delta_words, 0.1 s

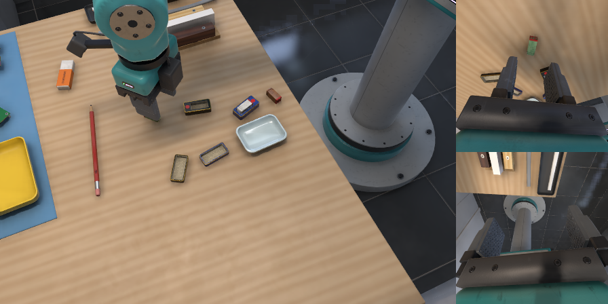R -42 383 689, 0 100 0, -60 0 80, 94. L -115 507 387, 0 100 0, 41 0 91, 42. Camera 565, 0 87 49, 100 0 0

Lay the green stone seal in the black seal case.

R right 0 L down 9 near 1 tipaway 0
